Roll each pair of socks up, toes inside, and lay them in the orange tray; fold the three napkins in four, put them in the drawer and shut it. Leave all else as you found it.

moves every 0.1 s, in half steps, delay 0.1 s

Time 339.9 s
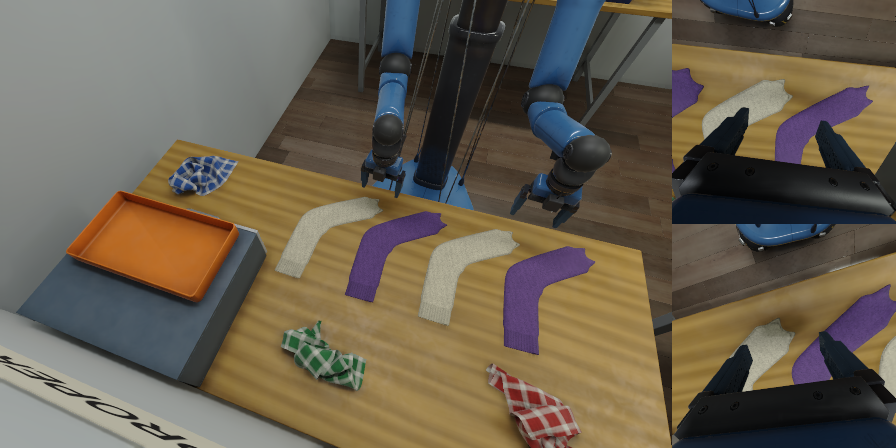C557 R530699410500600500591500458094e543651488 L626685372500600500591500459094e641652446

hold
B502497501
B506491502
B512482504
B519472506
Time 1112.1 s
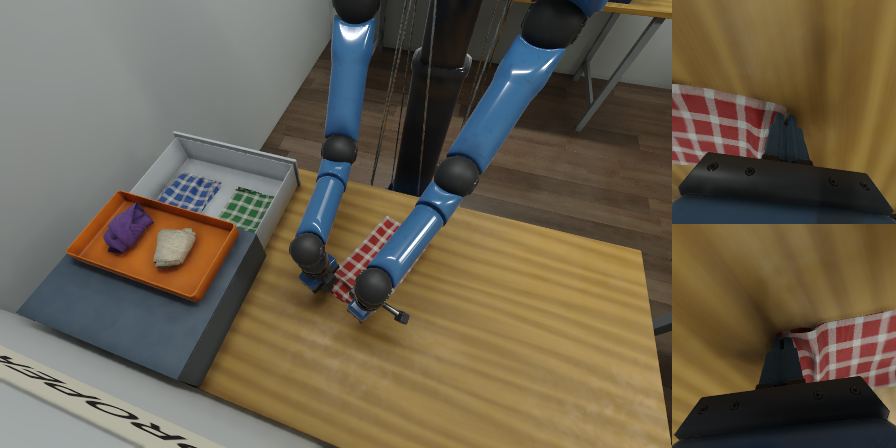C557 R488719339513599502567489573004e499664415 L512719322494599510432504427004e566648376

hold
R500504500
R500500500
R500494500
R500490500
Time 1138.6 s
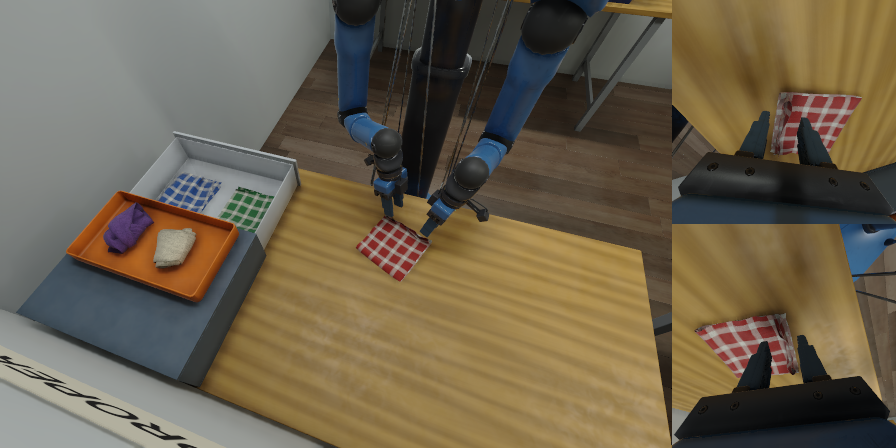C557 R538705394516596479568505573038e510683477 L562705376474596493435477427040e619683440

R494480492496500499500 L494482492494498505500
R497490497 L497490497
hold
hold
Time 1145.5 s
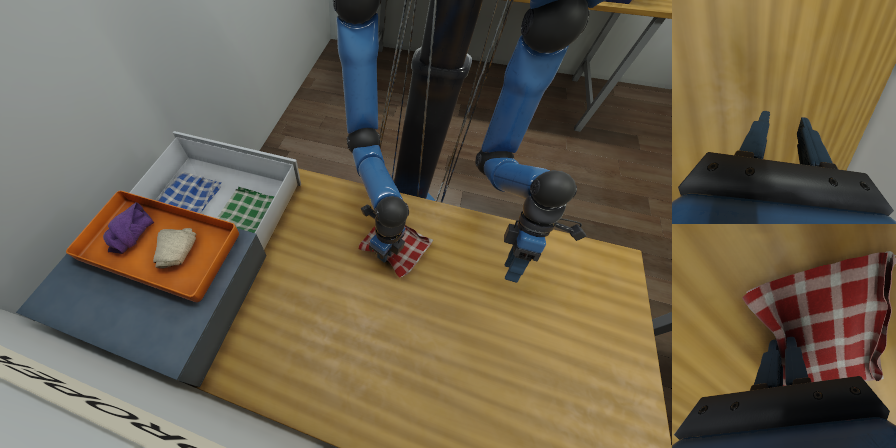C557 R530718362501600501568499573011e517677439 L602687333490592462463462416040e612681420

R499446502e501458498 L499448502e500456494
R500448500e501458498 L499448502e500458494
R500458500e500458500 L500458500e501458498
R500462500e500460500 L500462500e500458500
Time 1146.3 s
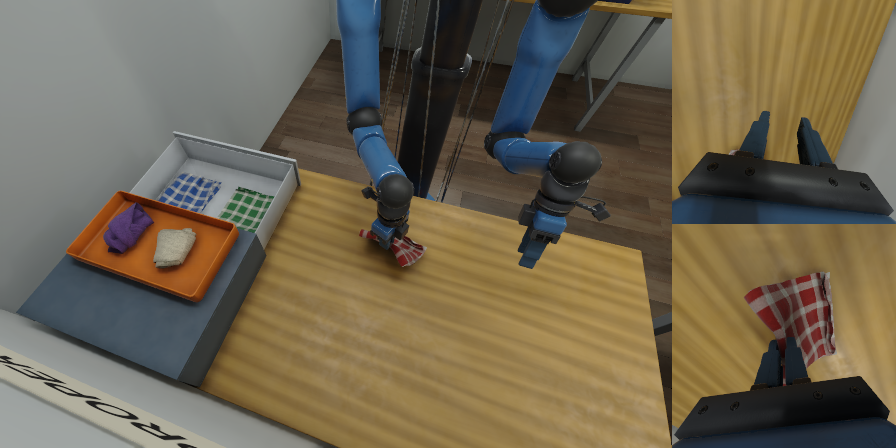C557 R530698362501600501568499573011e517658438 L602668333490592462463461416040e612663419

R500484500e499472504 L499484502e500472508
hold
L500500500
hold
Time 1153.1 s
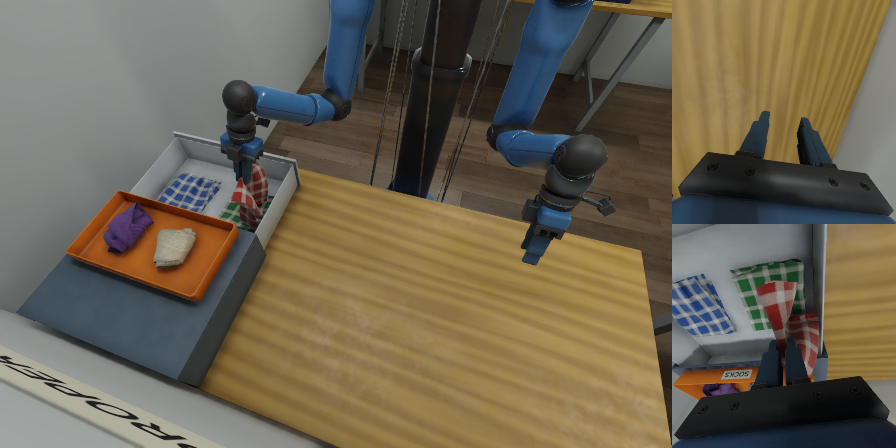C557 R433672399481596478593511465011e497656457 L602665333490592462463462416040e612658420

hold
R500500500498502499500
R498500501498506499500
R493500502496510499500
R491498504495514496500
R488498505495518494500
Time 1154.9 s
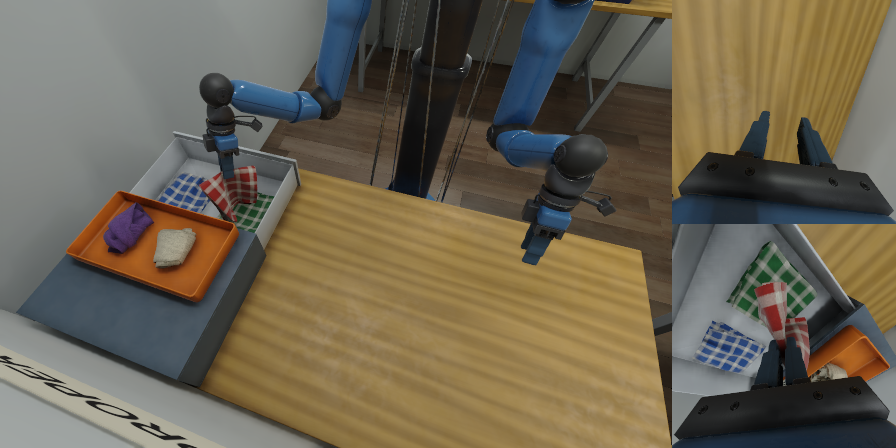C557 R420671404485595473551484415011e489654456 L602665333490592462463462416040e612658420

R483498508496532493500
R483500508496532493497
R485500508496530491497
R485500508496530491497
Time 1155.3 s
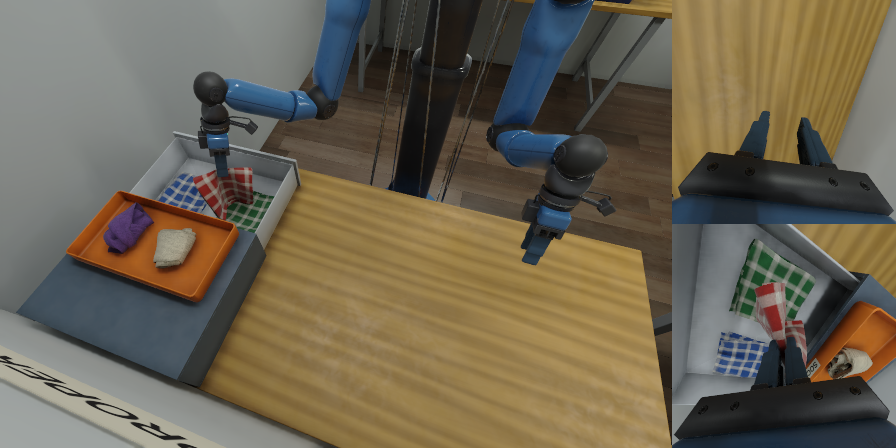C557 R417671405485595474528478406011e487653455 L602665333490592462463461416040e612658420

R483498508496532493497
R483498508498532493497
R483500508498530493497
R485500508496530491497
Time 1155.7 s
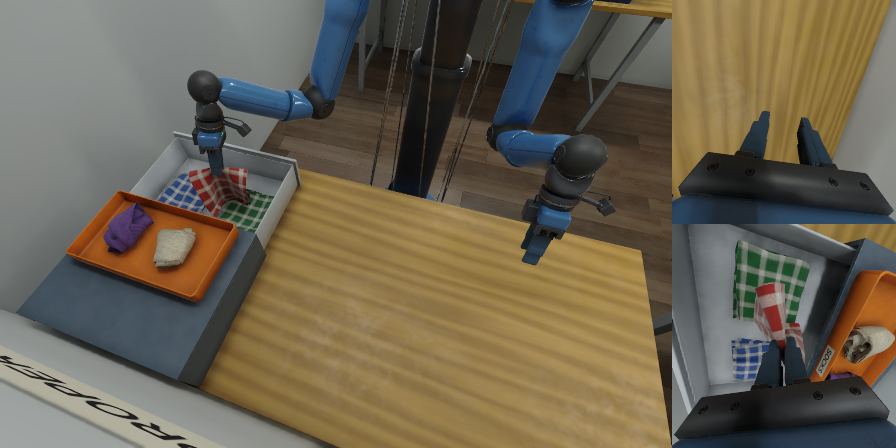C557 R413671407485596475503475403010e484653455 L602665333490592462463461416040e612658420

R485498508496532491497
R483500508496532493497
R481500507496530493497
R484500506496530491497
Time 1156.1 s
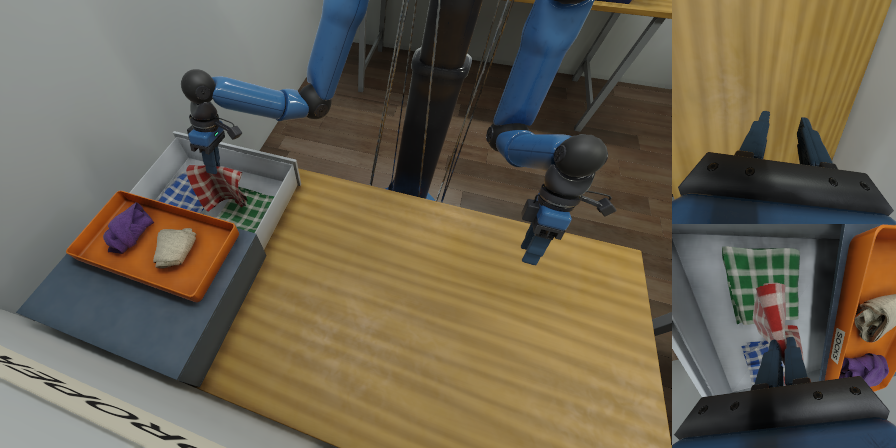C557 R409671409486596476479473406010e482652455 L602665333490592462463462416040e612658420

R484500506498532491497
R481500507498530491497
R479500507498530491500
R481500507498530491497
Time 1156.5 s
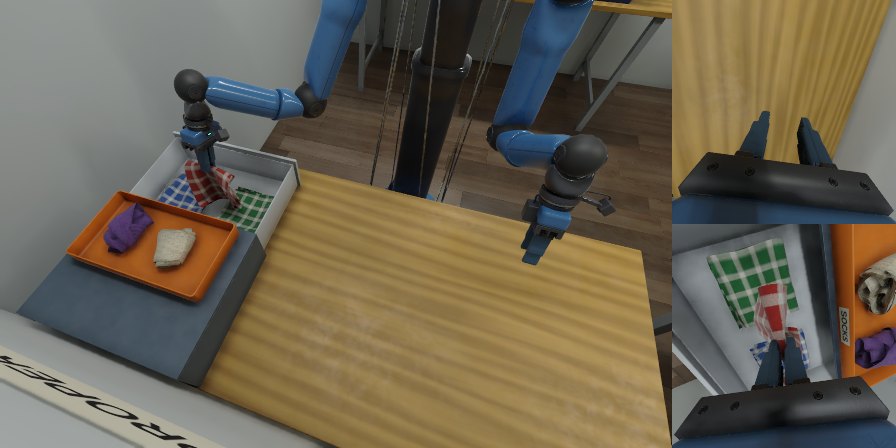C557 R405672410487596477456474414010e478650454 L602665333490592462463461416040e612658420

R481500507498530493500
R481500507498530493500
R480502505498530491500
R480500505498530491497
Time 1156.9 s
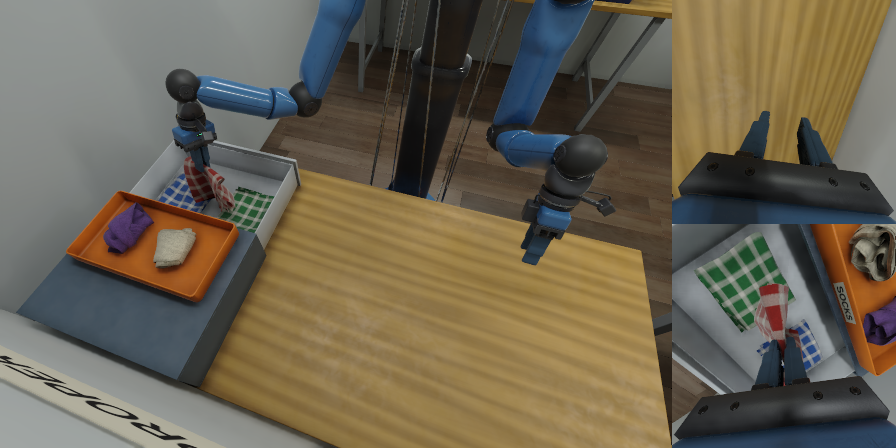C557 R401672412488597479435476428009e475649453 L602665333490592462463461416040e612658420

R481500507500532492497
R481500507500532492500
R479500507498530491500
R481502507498530491504
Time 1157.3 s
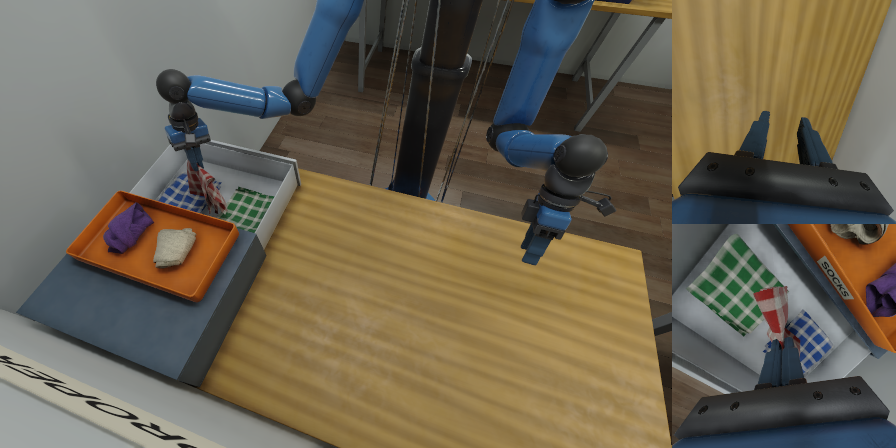C557 R397672413490598481419481445005e471646452 L602665333490592462463462416040e612658420

R482502505500530492500
R482502505501530490500
R484502506501530490500
R484504506502530492500
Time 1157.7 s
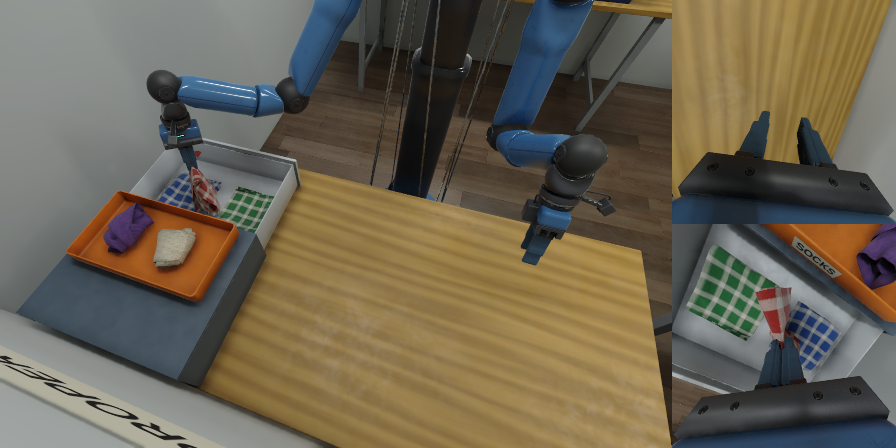C557 R393673414493598483407487465005e466644451 L602665333490592462463461416040e612658420

R484506506502530494500
R486504504499530496500
R488504505499528496500
R486504504499528496500
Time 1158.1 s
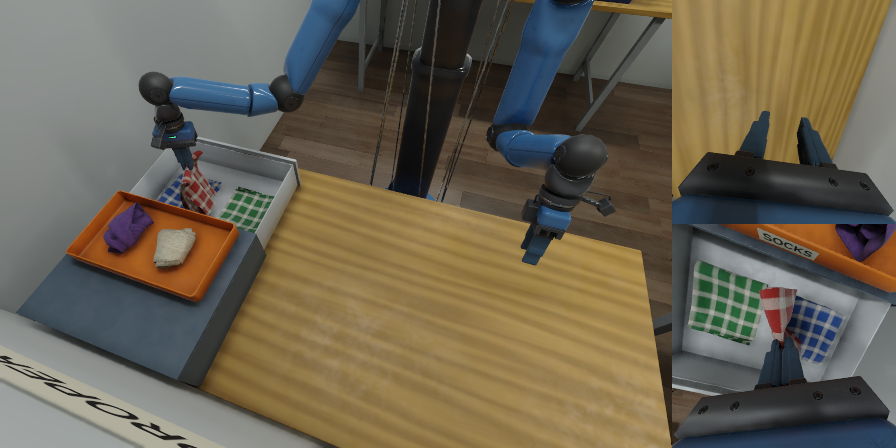C557 R389674415494599485401492487005e463642451 L602665333490592462463462416040e612658420

R486506504499530496500
R486506504499530496500
R486506504499528496500
R486504504499526496500
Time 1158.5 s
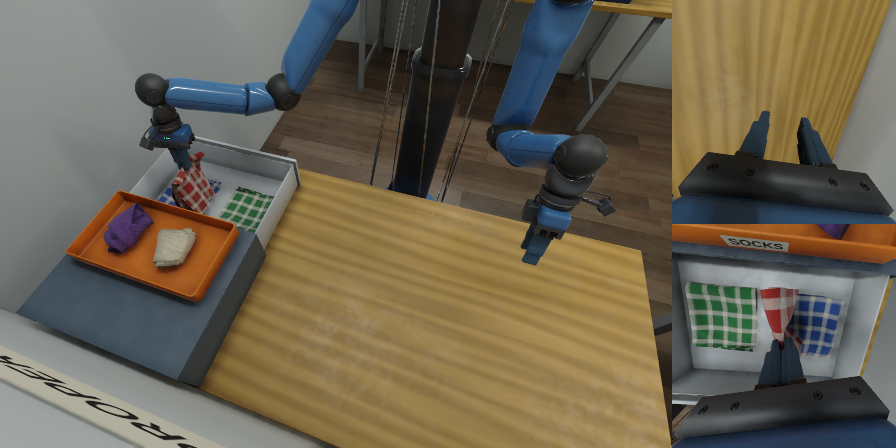C557 R386675416495599486401496510005e461640451 L602665333490592462463461416040e612658420

R489504503501526496500
R491504504501522496500
R493504502501516498500
R495500503500510500500
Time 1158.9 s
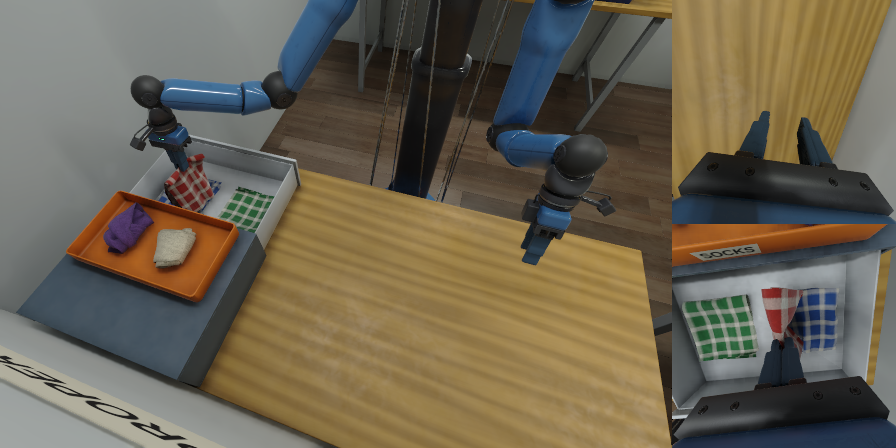C557 R384677417495599487404499528005e459639450 L602665333490592462463461416040e612658420

R498500501500506500500
hold
hold
hold
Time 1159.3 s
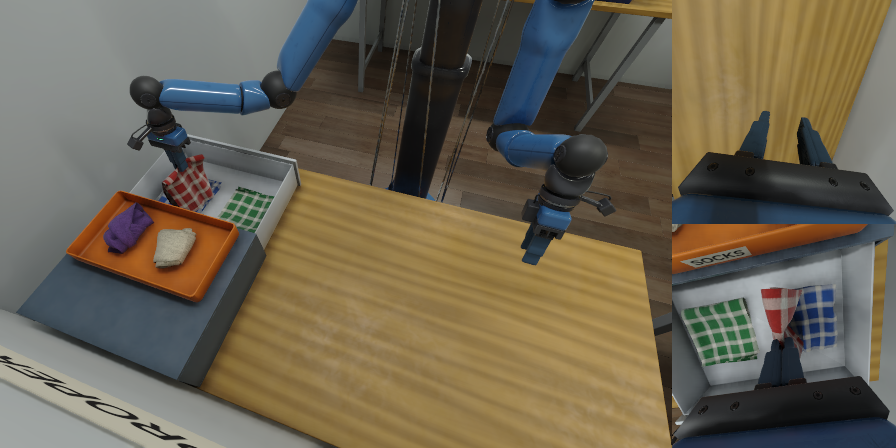C557 R383677417495599487406499533005e459638450 L602665333490592462463462416040e612658420

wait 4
R502500499
R505500497
R509502496
R516504496499500498500
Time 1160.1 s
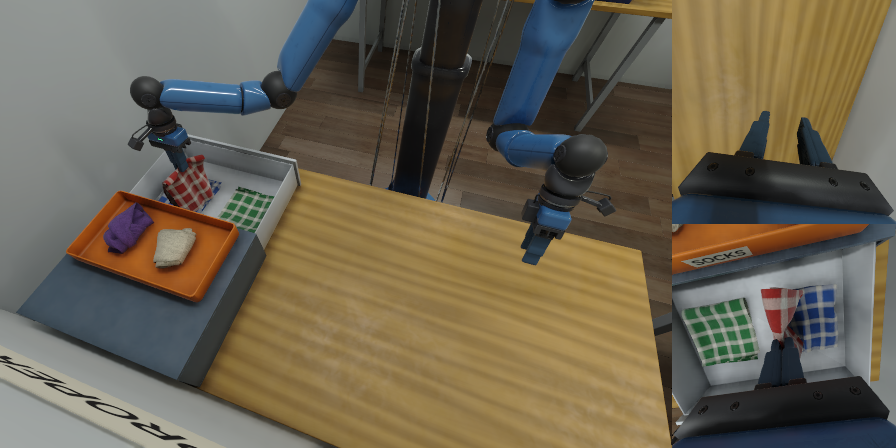C557 R383677417495599487406499533005e459639450 L602665333490592462463462416040e612658420

R521506493
R524506490
R528506489
R530506490
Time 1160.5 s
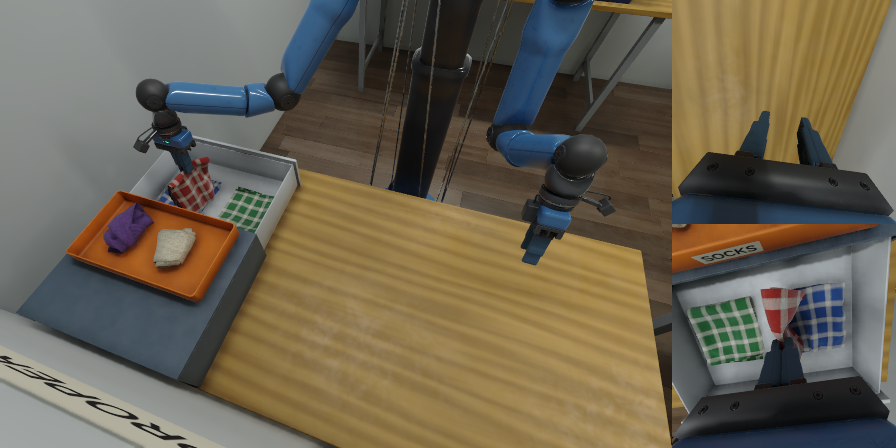C557 R387678415496599487406501533005e462641450 L602665333490592462463462416040e612658420

R532506490
R534508489
R535508487
R535508487501500498500
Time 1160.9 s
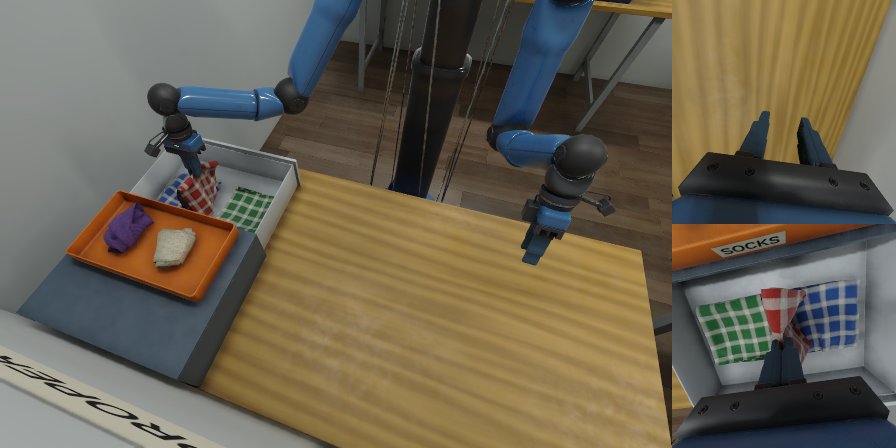C557 R394680413496599487406500533005e467644451 L602665333490592462463462416040e612658420

R535510487
R535512487499500496500
R535512487
R535514487500500494500
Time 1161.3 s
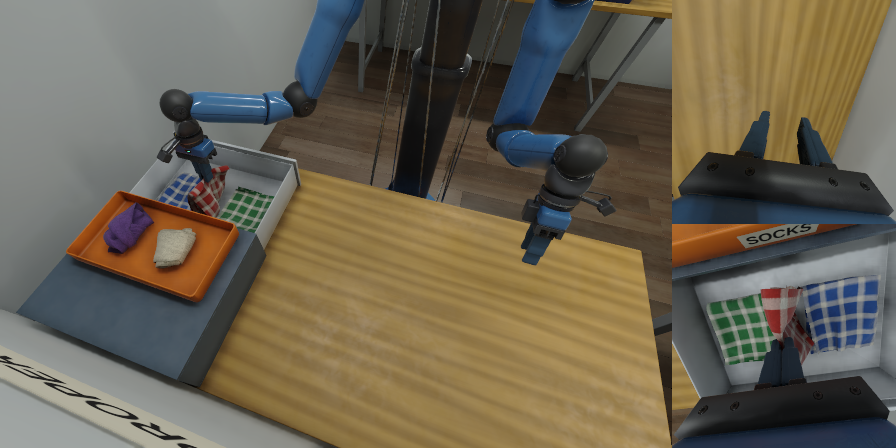C557 R402682410497599487406502533005e473647451 L602665333490592462463462416040e612658420

R534516489500500494500
R534516489500500494500
R532516489500500494500
R532518489500500492500
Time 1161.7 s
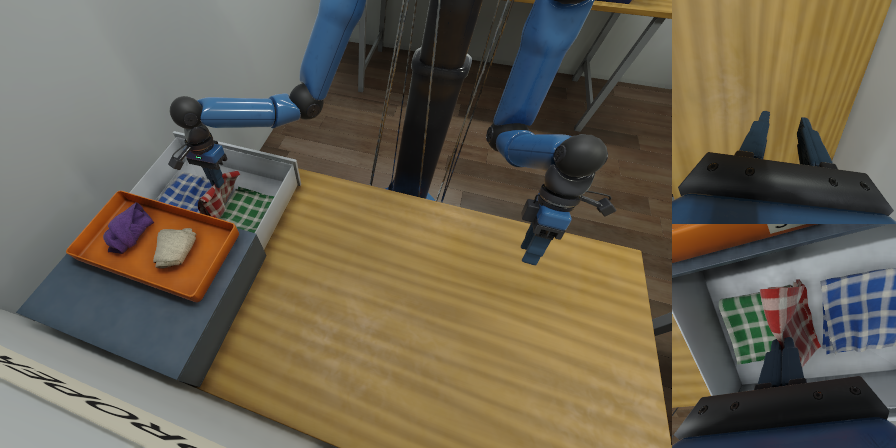C557 R410686407502599487406506533005e477649451 L602665333490592462463462416040e612658420

R532522490500500492500
R530522490500500494500
R528522489500500494500
R527522491500500492500
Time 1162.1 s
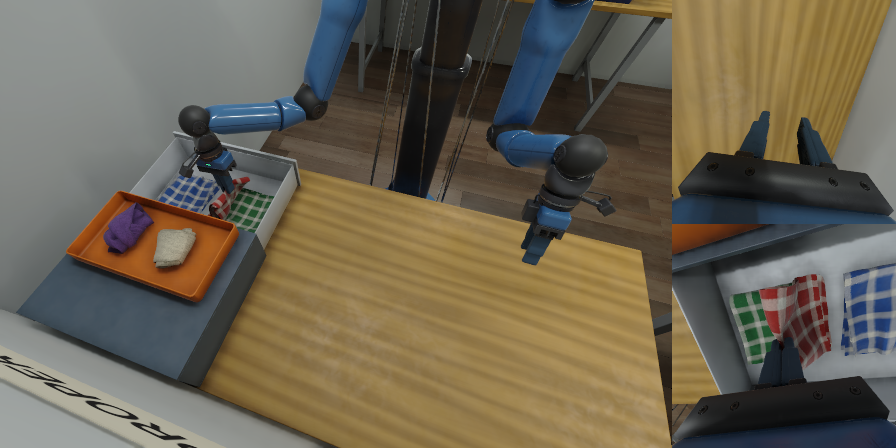C557 R416690405507599487406511533005e480650451 L602665333490592462463462416040e612658420

R527522491500500492500
R526524491502500492500
R523524492502500494500
R523522492500500494500
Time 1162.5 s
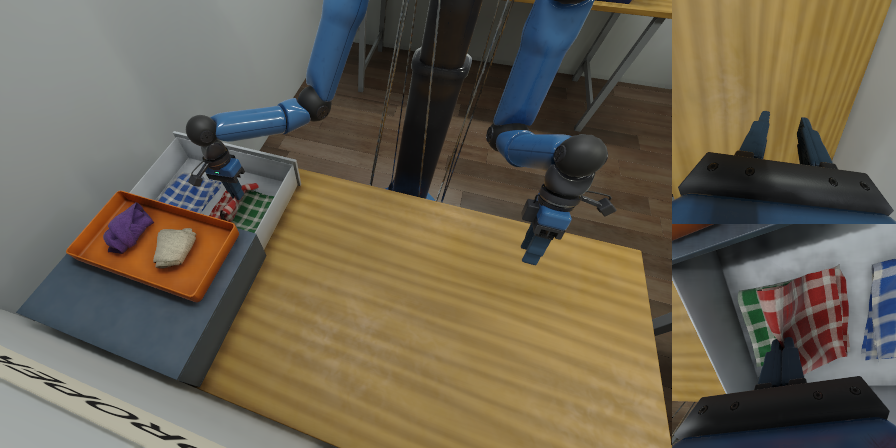C557 R422695403513598488407516533005e482651451 L602665333490592462463461416040e612658420

R521522493
R519522493499500496500
R518520495499500496500
R514514496501500496500
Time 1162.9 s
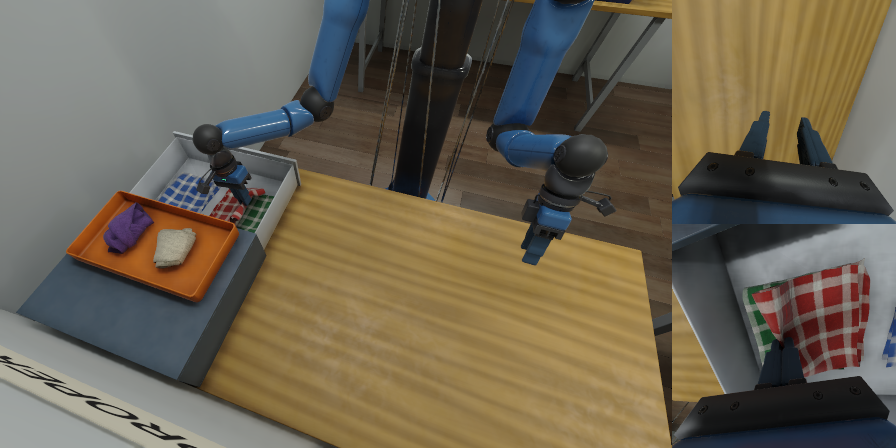C557 R427701401516598488408520533005e484652452 L602665333490592462463462416040e612658420

R507508498501500498500
R502504499
hold
R502500501
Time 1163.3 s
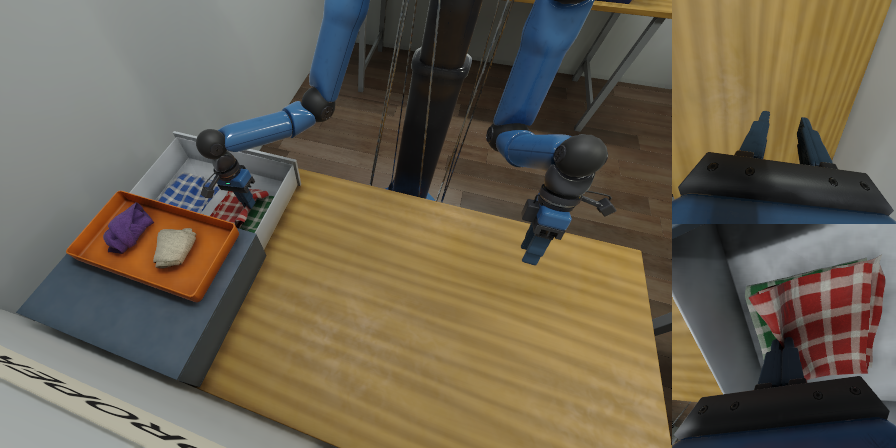C557 R429703401518598488408521533005e485652452 L602665333490592462463462416040e612658420

hold
R500500500
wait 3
R502500499
R507502498
R511506497
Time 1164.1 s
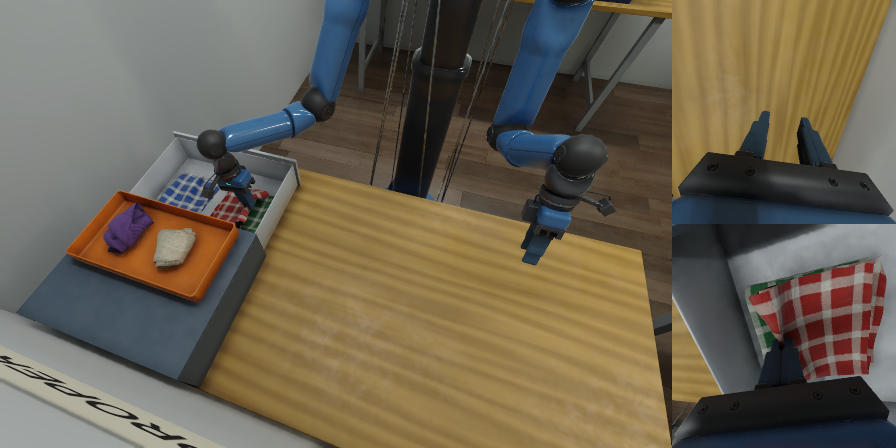C557 R429703400518598488408521533005e485652452 L602665333490592462463462416040e612658420

R514508496
R514510496
R514512496
R509514496
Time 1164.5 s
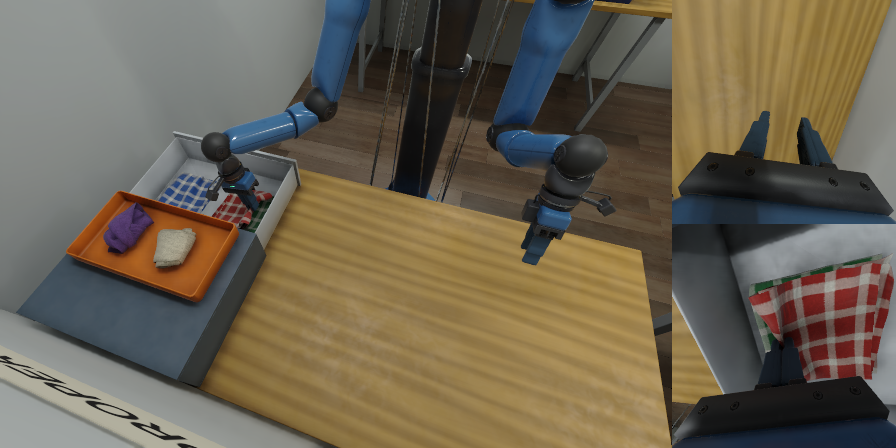C557 R432705400518598488408521533005e487653452 L602665333490592462463462416040e612658420

R502516499
R500516500
R500514500500500500510
R502510501500500500505
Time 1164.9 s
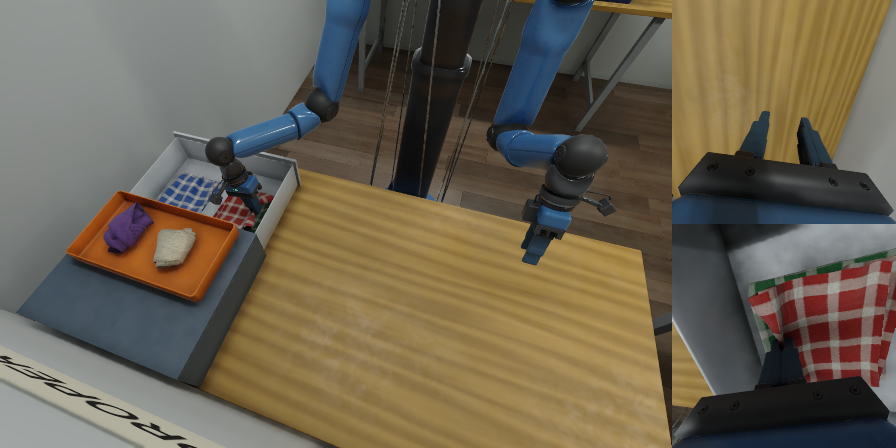C557 R433709399518598488408521533005e488653452 L602665333490592462463462416040e612658420

R502504501500500500513
R504502499
R505500497500500500516
R505498497
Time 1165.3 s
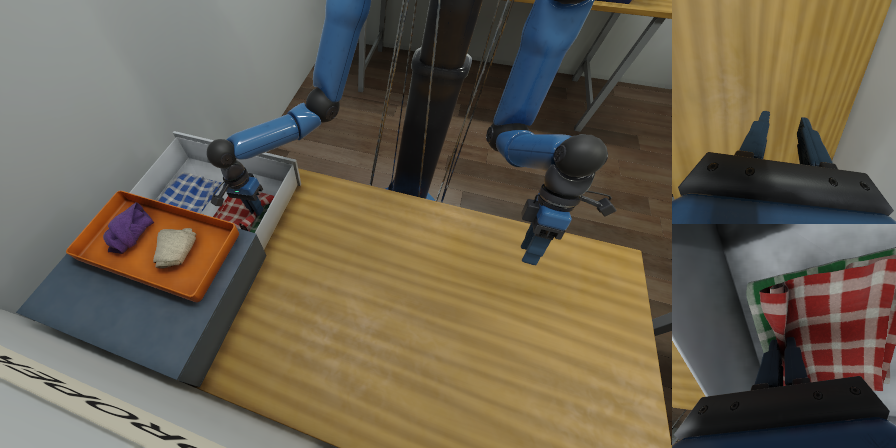C557 R433710399518598488408521532010e488653452 L602665333490592462463462416040e612658420

R507498498500500500509
R509498498
R507496498500500500504
R504490499
